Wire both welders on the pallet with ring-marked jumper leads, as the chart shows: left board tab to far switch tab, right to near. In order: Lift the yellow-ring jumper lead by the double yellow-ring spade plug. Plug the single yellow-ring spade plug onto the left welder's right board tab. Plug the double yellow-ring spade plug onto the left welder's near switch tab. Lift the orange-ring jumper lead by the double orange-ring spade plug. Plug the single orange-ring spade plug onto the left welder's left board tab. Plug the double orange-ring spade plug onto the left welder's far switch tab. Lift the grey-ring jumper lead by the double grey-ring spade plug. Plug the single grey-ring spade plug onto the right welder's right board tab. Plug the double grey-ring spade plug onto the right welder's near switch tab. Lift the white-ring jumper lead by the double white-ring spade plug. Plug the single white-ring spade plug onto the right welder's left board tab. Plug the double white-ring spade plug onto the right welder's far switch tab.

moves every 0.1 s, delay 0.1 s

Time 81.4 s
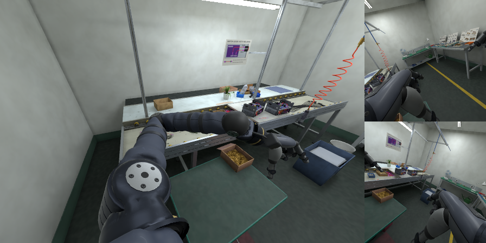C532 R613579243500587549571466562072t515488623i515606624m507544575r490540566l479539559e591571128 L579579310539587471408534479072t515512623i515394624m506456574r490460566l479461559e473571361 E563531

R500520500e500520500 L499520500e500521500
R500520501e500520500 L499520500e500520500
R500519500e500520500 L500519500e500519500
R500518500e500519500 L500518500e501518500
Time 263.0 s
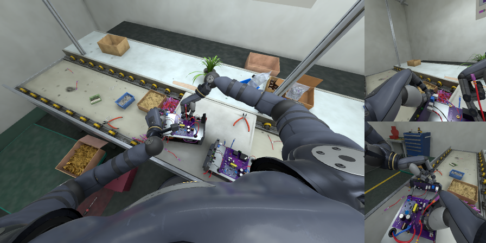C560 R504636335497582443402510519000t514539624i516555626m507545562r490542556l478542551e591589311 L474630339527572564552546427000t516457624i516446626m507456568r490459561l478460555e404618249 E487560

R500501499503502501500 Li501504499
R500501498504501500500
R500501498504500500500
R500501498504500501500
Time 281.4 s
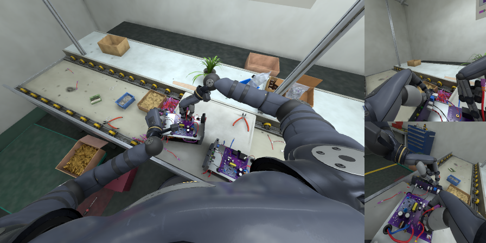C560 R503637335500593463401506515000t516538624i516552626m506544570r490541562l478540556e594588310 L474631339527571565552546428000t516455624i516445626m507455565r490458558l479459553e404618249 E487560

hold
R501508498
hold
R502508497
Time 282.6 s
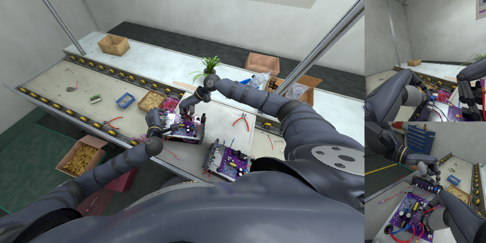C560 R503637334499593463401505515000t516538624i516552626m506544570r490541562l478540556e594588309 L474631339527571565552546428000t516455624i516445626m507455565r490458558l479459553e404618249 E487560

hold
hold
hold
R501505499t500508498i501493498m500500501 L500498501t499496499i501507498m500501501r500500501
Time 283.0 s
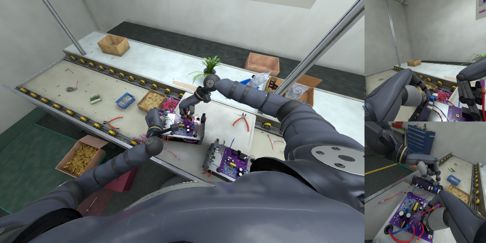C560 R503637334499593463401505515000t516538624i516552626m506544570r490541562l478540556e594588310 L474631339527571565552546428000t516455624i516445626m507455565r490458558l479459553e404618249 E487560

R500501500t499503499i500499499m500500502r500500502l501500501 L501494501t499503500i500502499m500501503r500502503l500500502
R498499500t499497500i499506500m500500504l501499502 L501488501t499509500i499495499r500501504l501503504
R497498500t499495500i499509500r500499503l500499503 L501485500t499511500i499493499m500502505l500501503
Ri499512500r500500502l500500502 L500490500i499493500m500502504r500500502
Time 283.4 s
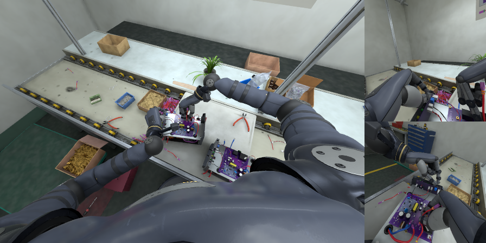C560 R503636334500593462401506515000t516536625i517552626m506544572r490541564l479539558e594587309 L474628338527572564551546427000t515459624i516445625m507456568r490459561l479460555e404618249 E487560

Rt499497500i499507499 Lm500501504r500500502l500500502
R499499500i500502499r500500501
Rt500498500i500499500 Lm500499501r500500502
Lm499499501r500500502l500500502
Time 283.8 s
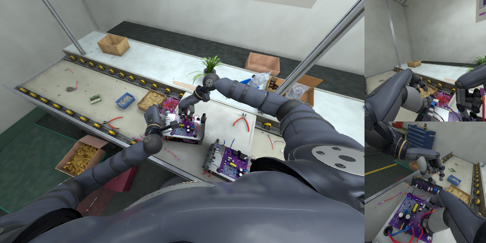C560 R502636334500593462401506515005t514533625i515561625m506544574r490541566l479539560e594587310 L474625339527572564552546427005t515468624i515438625m507458573r490459564l479461558e404618250 E487560

hold
hold
R501486505t501497500i500501500 L508491495498503500500
R503473513 L516480490496507500500e501497512
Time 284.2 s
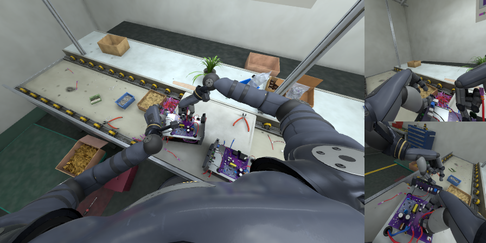C560 R502636334500593462401506515005t514533624i516561626m506544574r490540566l479539560e594587310 L474626339527572564552546427005t515468624i515438625m506457574r490459566l479461560e404618250 E487560

R507467525t501499500e497483512 L523471487494510499500e503495519
R510469533t500501500e495483513 L527466485493511498500e508494522
R512477529497505499500e497487508 L528464484492512498500e512494525
R512487518493512497500 L528465484492512499500e516493528
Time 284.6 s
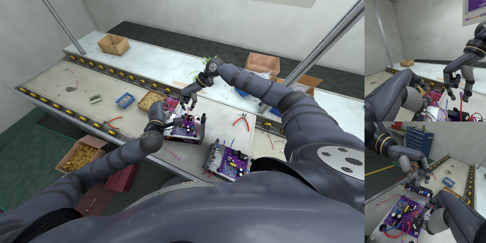C560 R505623344500593463401506515007t515531624i516561626m506544574r490540566l479539560e593581314 L484614333536576554542539418006t515468624i515438625m506457574r490459566l478461560e406616257 E487560

R512494508492515496500 L528466484492513498500e518492529
R511498501492515496500t500501500 L527468486492514496500e516491526
R510501497492516496500 L520478492493514494500
R509502496491516496500 L511490499493513491500
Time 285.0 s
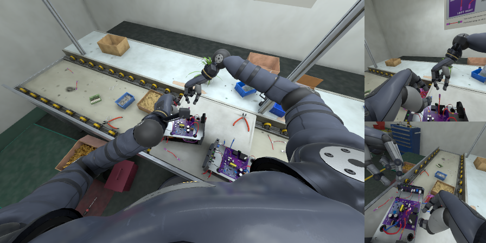C560 R510619348496588453407513533006t515532624i516561626m506544574r490540566l479539560e595578314 L496599325548580536526527407006t515468624i515438625m506457574r490459566l478461560e413613269 E487560

R509502496491516496500 L502501505493512489500
R508502496491516496500 L496509509494511488500
R509502495492516495500 L492516512495510486500
R509502495492516495500 L490521514495510486500
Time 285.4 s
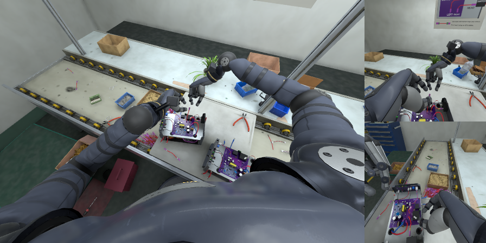C560 R513619347489582444417523551005t515532624i516561626m506544574r490540566l479539560e600577310 L500597326563575520512516402006t515468624i515438625m506457574r490459566l478461560e408612267 E487560

R509502495491515496500 L488522515495509486500
R510502495491515496500 L487522516495509485500
R510501496492516496500 L488524516495509485500
R510501496492516496500 L488523515495509486500
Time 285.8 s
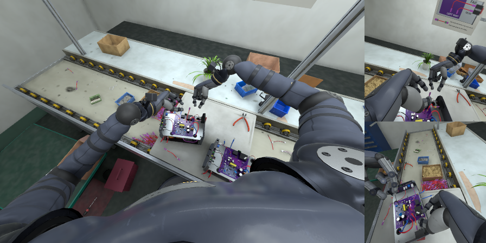C560 R518620344479574437435538566005t515532624i516561626m506544574r490540566l479539560e605576307 L496606332581559501498505400006t515468624i515438625m506457574r490459566l479461560e398610259 E487560

R509502495491516496500 L489520514496508488500
R509502495491516496500 L490516512497506490500e490488505
R510502495492516496500 L494510507498503494500e494493503
R510502494492515496500
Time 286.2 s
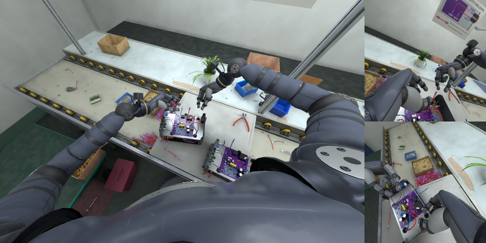C560 R521621342468569434453549574005t515532624i516561626m506544574r490540566l479539560e610574303 L492614337589545489487501401006t515468624i515438625m506457574r490459566l479461560e392605259 E487560

R510501494491515496500
R510501494491516496500
R510502494492516496500
R509502495492516496500
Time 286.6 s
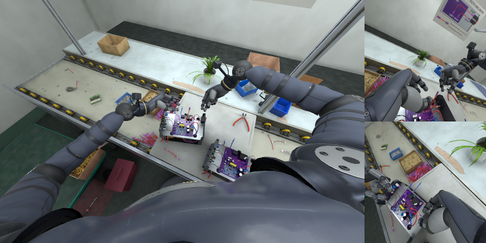C560 R525621340456562435474561575005t515532624i516561626m506544574r490540566l479539560e614571299 L491615338590541487486500401006t515468624i515438625m506457574r490459566l479461560e391604260 E487560

R509501494491516496500 L500500500
R510501494491515496500
R510501494491515496500
R509502494491516496500 L500500500
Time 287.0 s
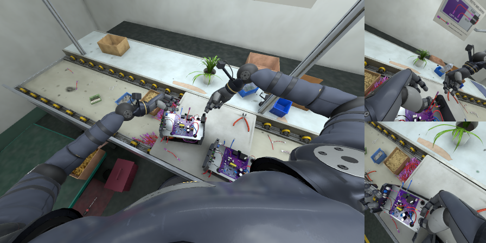C560 R529622337443556440499572569005t515532624i516561626m506544574r490540566l479539560e618569295 L491615338590541487486500401006t515468624i515438625m506457574r490459566l479461560e391604260 E487560

R509502494491516496500
R509503494492515496500e506491494
R506510495493513496500
R502518496494510497500
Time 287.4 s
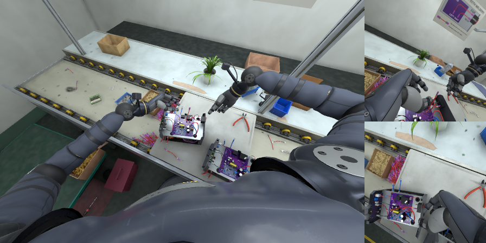C560 R533622335433553448519580557005t515532624i516561626m506544574r490540566l479539560e621566292 L491615338590541487486500401006t515468624i515438625m506457574r490459566l479461560e391604260 E487560

R497521498497505498500
R493517501
R495510501500500500500
R498503500
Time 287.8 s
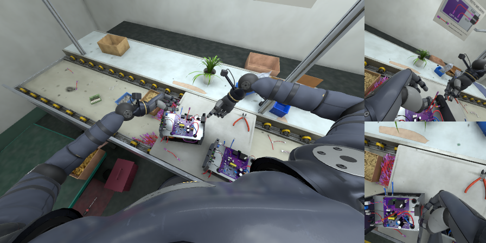C560 R532630334430552452527582550005t515532624i516561626m506544574r490540566l479539560e619568293 L491615338590541487486500401006t515468624i515438625m506457574r490459566l479461560e391604260 E487560

hold
hold
Rt499505500i500495500 L504503500493497499500t500498500i500502500
L507505499487493499500t501494499i501506499m500500498r500500498l500500498
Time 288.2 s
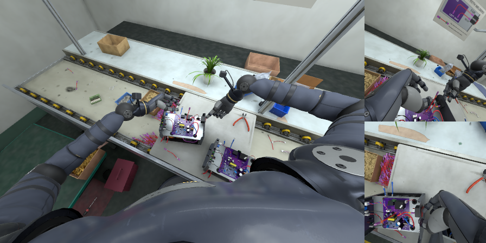C560 R531631334430552452527582550005t515532624i516561625m506544574r490540566l479539560e619569293 L491615338590541487486500401006t515468624i515438625m506457574r490459566l479461560e391604260 E487560

Rt500505500i501495500 L509506499485492499500t500499500i500502500m500499501r500501500l501500500
Rt500505500i500495500 L509506499485492499500i500499500
Rt500505500i500495500 L509506499485492500500l500500501
Rt500505500 L508506499485492500500
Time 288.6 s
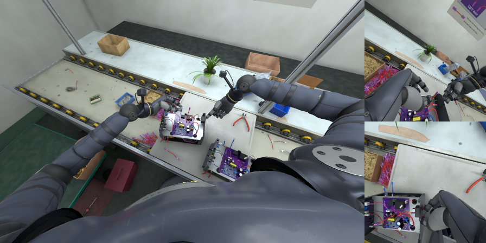C560 R531631334430552452527582550000t515537624i516556626m506544574r490540566l479539560e619569293 L494617338592538488495482402001t515465624i516441625m506456573r490460565l479461559e395607260 E487560

Rt501505498i501494498r500500499 L512507499487493500500
Rt502515495i503484494m500500498r500500497l500500498 L516508498490495500500
Rt502517493i504481492m500500497l501500497 L518507498
Rt500508497i501491497m500500497r500500497 L516506498
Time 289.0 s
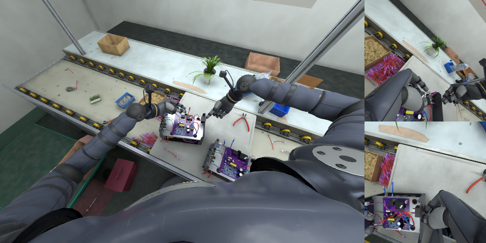C560 R531631334430552452527582550000t515541624i517552626m506544574r490540565l479539559e619569293 L500620337593535491506461408004t515467624i516440625m506456575r490460566l478461560e402611261 E487560

Rt501504499i501496499m500500497r500500497l501500497 L510504499500500500500
Rt501503499m500500497r500500497
Rm500500497l500501498
Rr499501499
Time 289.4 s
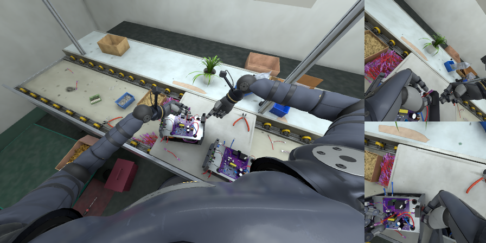C560 R531631334430552452526582550000t515541625i517552626m506544569r491540561l479539555e619568293 L505622337593535491506460409004t515467624i516440625m506456575r490460566l478461560e405613262 E487560

hold
Lt500496500i500503500
Ri501496499
Lt500496500i500504500
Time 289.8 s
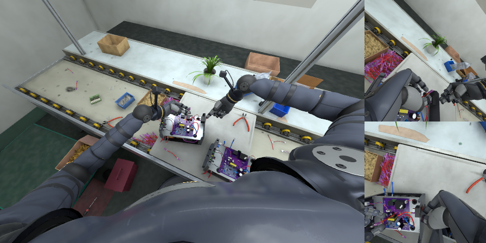C560 R531631334430552452527582550000t515540625i517551626m506544568r490541560l479540554e619569293 L505622337593535491506460409001t515465624i516441625m506456575r490460566l478461560e405613262 E487560

Ri501497499 Lt500496500i500504500
Rt500504498 Lt500496500i500504500
Lt500496500i500505500
Rt500503499i500499500m500500501r500500501l500500501 Lt501496499i501505499m500501499
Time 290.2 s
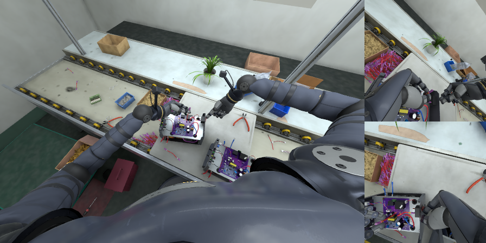C560 R531631334430552452527582550000t515540624i518550625m506544568r490541560l479540554e619568293 L505622337593535491506460409000t515461625i516444626m506456575r490460566l478461560e405613262 E487560

Rt500504499m500500502r500500502l500499502 Lt501490497i502510497m500501497r500499498l500500498
Rt500505498i500499499 Lt501486495i502514495r500500497l501500497
Ri500497499r500501500 Lm500500497
Rm500500499l500501499 Lm500500497r500500497l501499497
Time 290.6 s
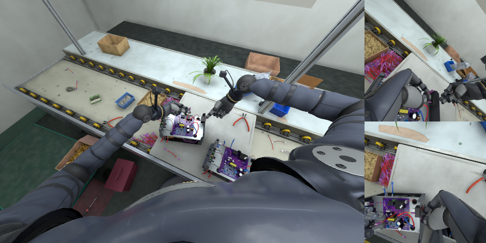C560 R531631334430552452527582550000t515540624i518551626m506544569r490541562l479539556e619569293 L505622337593535491506460409000t515461625i516446626m506457572r490460564l479461558e405613262 E487560

Ri500499499m500500499 Lm500500497r500500497
Lm500500497l500500498
L500500500500500501500m500500497r500500497l500500498
Rt500504499i501500500 L502500501502503506500
Rm500500501l501499501 L504501502505506512500m500500497r499499497l500499498
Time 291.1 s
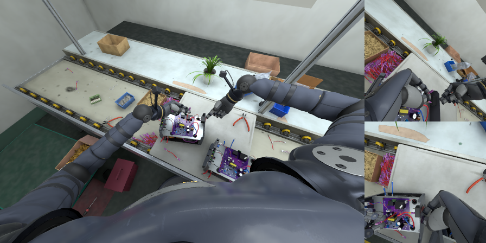C560 R531631334430552452527582550000t514539624i518550625m506544569r490541561l478540555e619569293 L505622337593536491507460409000t515461625i516446626m506457568r491460560l479460554e405613262 E487560

Ri500501500 L505502503506507514500
Rr500499501 L506503502506507515500m500500497l500499498
Rt500504499 L506502502506507515500
R500500499m500500501 L505501502507507514500m500499498r500498499l500499499e504486520
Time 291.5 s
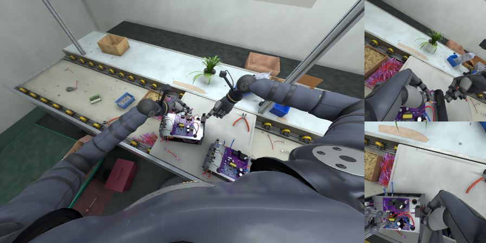C560 R531631334430552452527582550000t514539624i518550625m506544569r490541562l479539556e619569293 L507624338581556486504470405000t515461625i516446626m506456564r490459557l478459552e407609269 E487560

R500500499500501500500 L505502502506507515500
Rt500503498 L506503502506507515500
Ri500502500r500500501l500500501 L507503502506507514500
Rt500504498i500501500 L506502501506507514500
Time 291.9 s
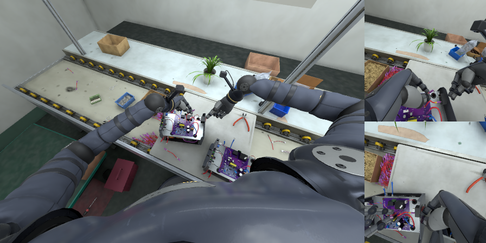C560 R531631334429552452527582550000t514538624i518550625m506544570r490540562l479539556e619568293 L509626339565574484499480402000t515461625i516446626m506455563r490458556l478458551e410603278 E487560

Ri500500499r500500499l500501500 L506502501506507515500
R499500499m500500499l500501499 L506503501506507515500
Ri500501500m500500498r500501498l500500498 L506504501506508515500
L506504500506508514500
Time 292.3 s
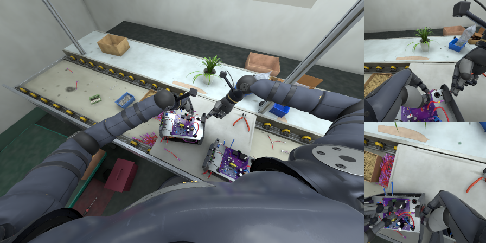C560 R531631334429552452527582550000t514538623i518549625m506544570r490541562l478540556e619568293 L510628339545588485492488401000t515461625i516446626m506455563r490458556l478458551e414599285 E487560

Rl501500499 L506505499507507514500
L506505499507507515500
L506505498506507515500
L505506498506507514500
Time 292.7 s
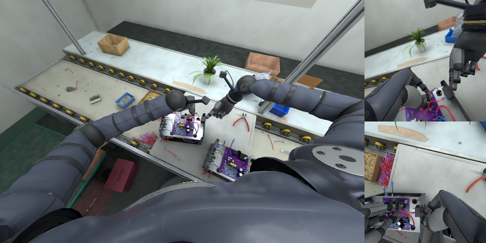C560 R531631334429552452527582550000t514538623i518549625m506544568r490541561l479540555e619568293 L512630339523597491483495402000t515461625i516446626m506455563r490458556l478458551e420594291 E487560

L505507499506507514500
L506507499506507514500
L505510497504505510500e513494506
L504513497502502506500e508499502
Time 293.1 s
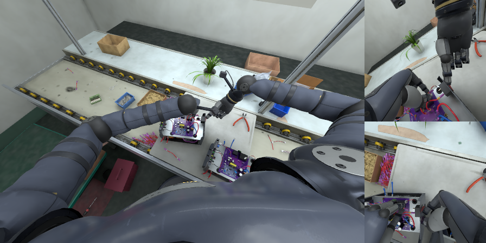C560 R531631334429552452527582550000t514538623i518549625m506544568r490541561l479540555e619568293 L514634339502600498473499404000t515461625i516446626m506455563r490458556l478458551e427591295 E487560

R499501499i500502500 L502509498501501503500e504501500
hold
R500500500
hold
hold
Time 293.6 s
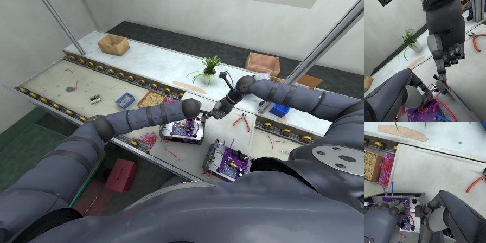C560 R531631334429552452527582550000t514538623i518549625m506544568r490541561l479540555e619569293 L514637338498600499472499404000t515461624i516446626m506455563r490458556l478458551e429590295 E487560

L501501499503500502500
Rt500504499 L502501498505500505500
L503500498504500504500
L503500499
